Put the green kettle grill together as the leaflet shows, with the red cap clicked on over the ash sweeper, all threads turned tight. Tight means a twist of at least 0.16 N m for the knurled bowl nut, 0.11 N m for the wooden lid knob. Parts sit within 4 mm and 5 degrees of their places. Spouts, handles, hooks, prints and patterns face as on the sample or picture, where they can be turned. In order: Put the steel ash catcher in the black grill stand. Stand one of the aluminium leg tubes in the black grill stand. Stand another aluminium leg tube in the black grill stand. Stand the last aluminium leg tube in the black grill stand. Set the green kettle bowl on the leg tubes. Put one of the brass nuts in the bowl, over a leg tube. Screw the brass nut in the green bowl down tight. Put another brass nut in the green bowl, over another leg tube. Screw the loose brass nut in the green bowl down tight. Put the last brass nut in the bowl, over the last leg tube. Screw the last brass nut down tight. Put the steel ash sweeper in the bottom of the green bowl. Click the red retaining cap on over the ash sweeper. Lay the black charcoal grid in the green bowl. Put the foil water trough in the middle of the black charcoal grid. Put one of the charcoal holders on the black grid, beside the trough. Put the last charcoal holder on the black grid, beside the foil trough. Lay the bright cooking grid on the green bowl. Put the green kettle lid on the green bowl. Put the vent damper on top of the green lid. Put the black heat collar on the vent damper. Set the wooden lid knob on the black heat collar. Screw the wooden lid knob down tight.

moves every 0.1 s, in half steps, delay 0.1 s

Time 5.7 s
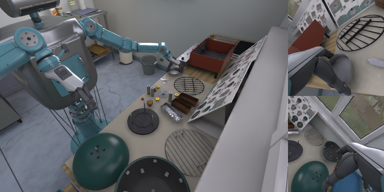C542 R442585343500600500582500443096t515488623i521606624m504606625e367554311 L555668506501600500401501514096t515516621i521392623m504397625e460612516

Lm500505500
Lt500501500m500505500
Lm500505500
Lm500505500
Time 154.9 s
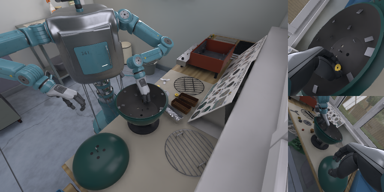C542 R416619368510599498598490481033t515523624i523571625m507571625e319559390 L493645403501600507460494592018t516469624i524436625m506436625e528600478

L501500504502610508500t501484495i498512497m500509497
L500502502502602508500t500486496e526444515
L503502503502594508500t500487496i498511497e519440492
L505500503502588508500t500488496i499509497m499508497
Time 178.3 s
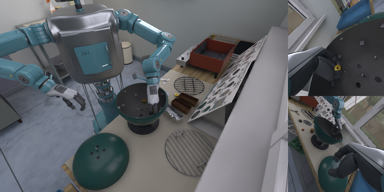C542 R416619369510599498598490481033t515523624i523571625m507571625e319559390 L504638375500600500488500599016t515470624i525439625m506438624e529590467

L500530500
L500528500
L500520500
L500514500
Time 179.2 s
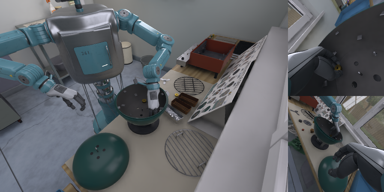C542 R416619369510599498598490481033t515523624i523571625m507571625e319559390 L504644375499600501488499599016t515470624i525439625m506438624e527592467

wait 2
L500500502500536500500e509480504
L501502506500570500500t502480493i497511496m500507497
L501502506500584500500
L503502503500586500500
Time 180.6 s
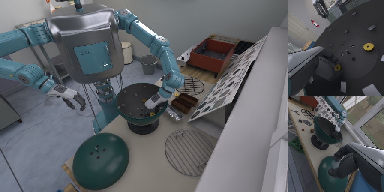C542 R416619369510599498598490481033t515523624i523571625m507571625e319559390 L504644375500600500590499544020t516471624i524437626m505436625e518588452

L503496503495434495500t500503500i500496500m500496500
L501492506491416498500t500505499i500493499m500496500
L497490505492414502500t499504500i499494499m501498500e535502562
L494490501493414504500i500498500e512526544
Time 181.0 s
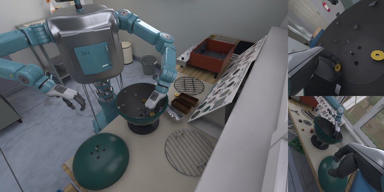C542 R416619369510599498598490481033t515523624i523571625m507571625e319559390 L505644376506600497559499581029t516474624i524431625m505431625e529588466

L493492497495410505500m501500500e488558529
L496498499495398503500e471574515
L498502500493390504500i500501500
L498504498493384504500
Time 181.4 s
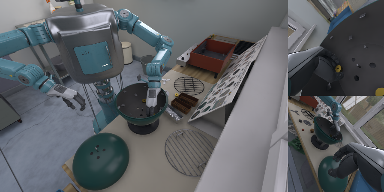C542 R416619369510599498598490481033t515523624i523571625m507571625e319559390 L503643376505600498505502600031t515476624i524430626m507431625e526597470

L499508496495382503500t500496500i500505500m500504500
L503510493495382503500t500495500m500499500
L503510495497396503500i500506500m500499500
L506508499498432500500t500496500
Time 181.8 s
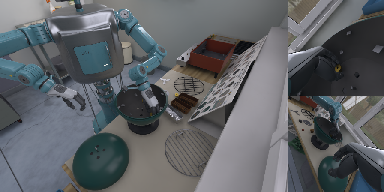C542 R416619369510599498598490481033t515523624i523571625m507571625e319559390 L503643375504600496430506571025t515473624i524433626m507432625e514607462

L506506501500470500500t500497499i499502499m499503499
L506504501502498500500t501492498i499504499m499506499
L502502500504526499500t501486495i499507497m499508497
L500502502505568497500t501484495i499508498m500507498e555486543
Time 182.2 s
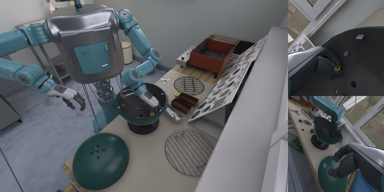C542 R416619369510599498598490481033t515523624i523571625m507571625e319559390 L504644375505600496413506549018t516469624i524437625m506435624e509608457

L499502504507604496500t501483495i499509498m500507498
L501502504508618498500t500485495i498509497
L503502503508618498500t499486496i498510497m500508497
L501502504508610498500t498487496i498509497m500507497
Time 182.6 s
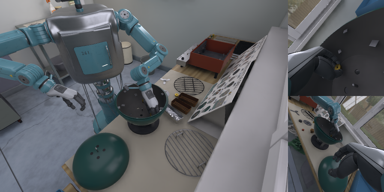C542 R416619369510599498598490481033t515523624i523571625m507571625e319559390 L504644376506600496465505594016t517467623i524437625m506435625e522603469

L503502503505602497500t498488496e538448512
L502502502505596497500t498489496i499508498
L504502501505592497500m500506498
L504502501506594499500i499507498
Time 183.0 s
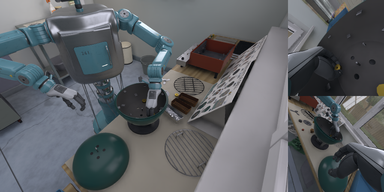C542 R416619369510599498598490481033t515523624i523571625m507571625e319559390 L504644376506600497535501593017t516468624i524437625m506435624e527594468

L502502500505598497500
L502500498505596497500t499491497i499505498m500505498
L500500498504570499500t500497500i500502500m500502500
L498500498502536500500t501500500i500499500m500499500
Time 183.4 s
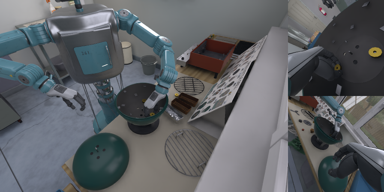C542 R416619369510599498598490481033t515523624i523571625m507571625e319559390 L504644376506600497582497558017t516468624i524437625m506435624e522592459

L498500498500508500500t500500499i500498500m500498500
L500500498498486500500t500501499i500497500m500497500
L502496500498450500500t499501499i500497500m500497500
L503492503497418503500t499502500i500497500m500497500
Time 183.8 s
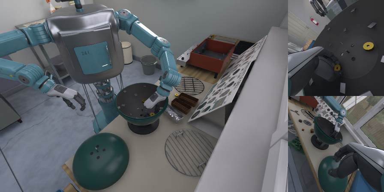C542 R416619369510599498598490481033t515523624i523571625m507571625e319559390 L504645375505600496585497552022t516471623i524435625m506433624e522592459

L499492506495404503500m500499500
L497492503493404506500i500499500e510538555
L494490499493402506500t500501500e477574536
L496496501495392505500t500502500i500499500e458582516
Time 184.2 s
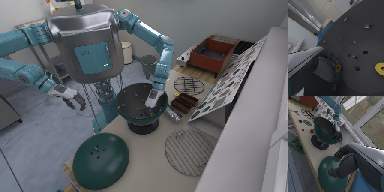C542 R416619369510599498598490481033t515523624i523571625m507571625e319559390 L504643376505600497535501594026t515473623i524432625m506431624e525600470

L498500500495384503500m500499501
L498504498493380504500t500502501
L497508497493380504500t500498501i500503501m501503501
L501512494495382503500m501505500
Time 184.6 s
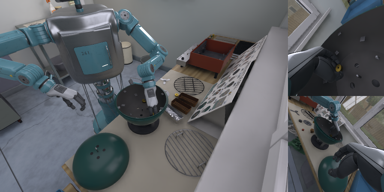C542 R416619369510599498598490481033t515523624i523571625m507571625e319559390 L503643376505600497465505593028t515474624i524431625m506431625e517610468

L503510495497398503500t500496500i500504500m500501500
L503508497498434500500t500499499i500501499m500501499
L504504499500472500500t500494498i499503498m499503498
L502502500502498500500t501487496i499507498m500507497
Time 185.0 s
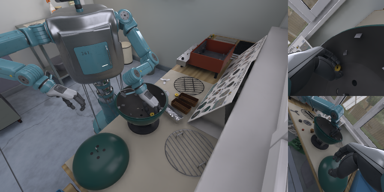C542 R416619368510599498598490481033t515523624i523571625m507571625e319559389 L504644375505600496412506547022t515471624i524435625m507434625e502614457

L502500500502526500500t501482495i499509498m499509497
L500500502503568497500t501484495m500507498e553492545
L499500504505602497500t501484495
L499502504507618496500t501484495i499509498
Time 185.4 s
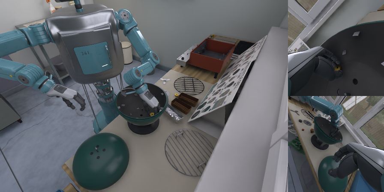C542 R416619369510599498598490481033t515523624i523571625m507571625e319559390 L504644375505600496430507572017t516469623i524436625m506436625e511613465

L500502502507618496500t500485495
L500500502507614496500i498509497m500507497
L501502504506610499500
L503502503506606499500e530450489
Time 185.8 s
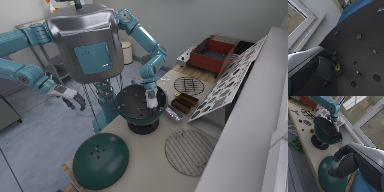C542 R416619369510599498598490481033t515523624i523571625m507571625e319559390 L504644376506600497505503600017t516468623i524436625m507436625e522605471

L502500502505604497500
L502500500505604497500
L500500498505606497500
L500500498504580499500
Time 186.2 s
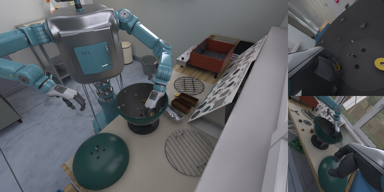C542 R416619369510599498598490481033t515523624i523571625m507571625e319559390 L504645376506600496565499576017t516469623i524436625m507436624e523599465

L498500498502540500500
hold
Lt500485496i499506499m499505499
Lt500487496i499505499
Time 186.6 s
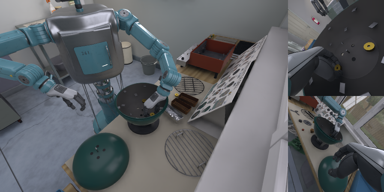C542 R416619369510599498598490481033t515523624i523571625m507571625e319559389 L504645375505600496588498548017t516469623i523437624m507436624e518595456

Lt500492498i500503499m500502499
L500500500500506498500t500497499i500501499m501501499
L500500500500510498500t501500500i500499500m501499500
L500500498500502500500t500501500i500499500m500499500
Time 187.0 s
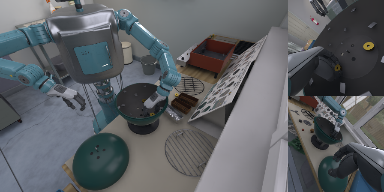C542 R416619369510599498598490481033t515523624i523571625m507571625e319559390 L504644375505600496589497546019t515471624i524437624m506436624e518595456

L500500500500482500500t500501500i500498500m500498500
L502496502498444500500t500501499i500497500m500497500
L503492505497410503500t500502499
L499490506493394506500e514552573
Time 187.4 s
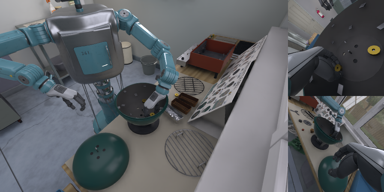C542 R416619368510599498598490481033t515523624i523571625m507571625e319559390 L504644375506600497575497567024t515472624i524434624m507433624e520597459

L497490503493390506500t500501500e481572552
L496492501493388506500e467566528
L496496501493384506500e461552507
L496502501493384504500t500501500
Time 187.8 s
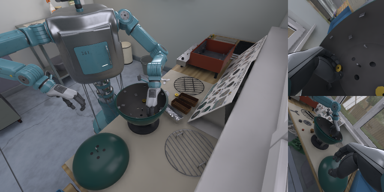C542 R416619369510599498598490481033t515523624i523571625m507571625e319559390 L504642376505600497495504600026t515474623i524433625m507432624e517611471

L498508498495384503500t500501501i500499501m500499501
L499512496495384503500t500498501i500502501
L503514495495388503500i500498501
L503510497498418502500t500496500
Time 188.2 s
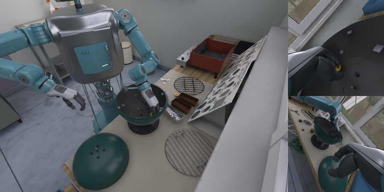C542 R416619369510599498598490481033t515523624i523571625m507571625e319559390 L503644376504600495430506571027t515474624i524433626m507431625e506617465

L506504499500458500500t500499500i500502500m500501500
L503502497500490500500t500494499i500507499m499504499
L502502500502512500500t501487497i499510498m499507498
L500502500504552499500t502481494i499511497m499509497e542496531
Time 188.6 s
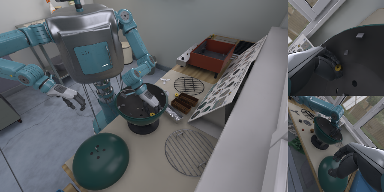C542 R416619369510599498598490481033t515523624i523571625m507571625e319559390 L504644375505600496415506552019t515470624i524435625m506436624e498618459

L498502502505592497500
L499502504505612497500i498512496
L498502502507618496500t500486495
L498500502507618496500t500487496i498512497
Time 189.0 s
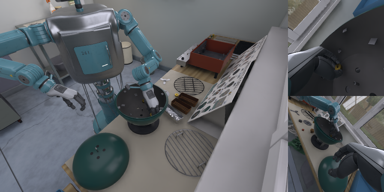C542 R416619369510599498598490481033t515523624i523571625m507571625e319559390 L504645376505600496460506592016t516467623i524434626m505437624e509616467

L500500502507614496500t500488496m501505498
L500502502506612499500
L500502502506610499500i498511497m500505498e522450468
L500502502507608496500t501489497i498510497
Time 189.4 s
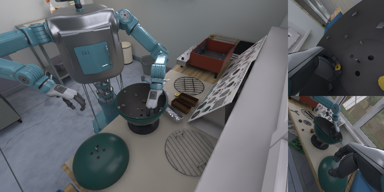C542 R416619368510599498598490481033t515523624i523571625m507571625e319559390 L504645375506600496548501588017t515468623i524435626m506436624e521604468

L500502500507610496500t502489497m500504498
L498500500505592497500t501495499i499505499m500502500
L496500501502558500500t500499499i501500500m501500500
L496500501502522500500t500500499i500498500m500498500
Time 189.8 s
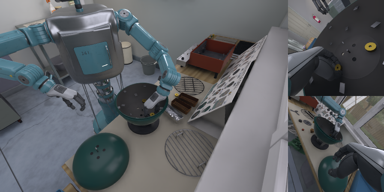C542 R416619368510599498598490481033t515523624i523571625m507571625e319559390 L504645375505600496590497544019t514470624i524436625m506437624e516597455

L498500500502498500500t500500499i500498500
L500498502500466500500t500501500i500497500m500497500
L503494503496426501500t500501500i500497500m500497500
L501490506495400503500t501503500i500496500m500496500e528546580
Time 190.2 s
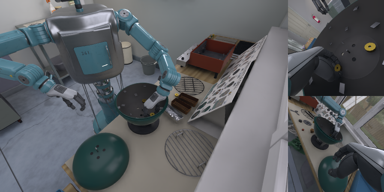C542 R416619368510599498598490481033t515523624i523571625m507571625e319559390 L505644376506600497577497564023t514471624i524432625m506433624e519600460

L497488505493392506500m500498500e499562566
L496490501493388506500t500501500e480562546
L496494501493384506500e468552524
L494500501493384504500t500501500
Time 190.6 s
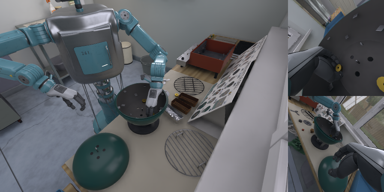C542 R416619369510599498598490481033t515523624i523571625m507571625e319559390 L504643376505600497519502598028t515473624i524430625m506431624e518609470

L494504499493382504500
L497508497493382504500t501498501i500505500m500503501
L501512494495382505500m500499501
L501510494497398503500i500505500
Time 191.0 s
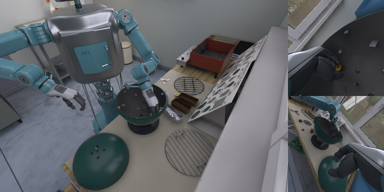C542 R416619369510599498598490481033t515523624i523571625m507571625e319559390 L503643376504600496439506579026t515473624i524432626m506432625e507618467

L503506497498434500500t501500500i500501500m500501500
L504504499500472500500t500495499i499503499m500504499
L504502499500498500500t501488497i499506498m500507498
L500500500502526500500t501482494i498509497m500508497
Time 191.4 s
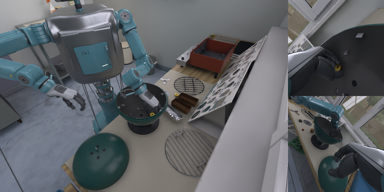C542 R416619369510599498598490481033t515523624i523571625m507571625e319559390 L504645375505600496413506549019t515470624i524435625m506435625e495619459

L498500502505568497500e555498543
L499500504505602497500t501484494i499510497m500508497
L501500504507618496500t501485495
L500500502507620496500t500486496
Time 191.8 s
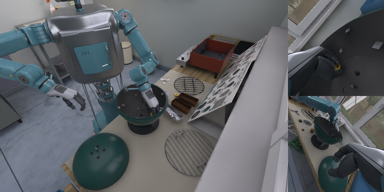C542 R416619369510599498598490481033t515523624i523571625m507571625e319559390 L504645376506600496458506591016t517467623i524435625m506436625e509617468

L500500502507618496500i498511497
L500500502508618498500
L500500502508616498500
L500500502506614499500t500488496i498509498
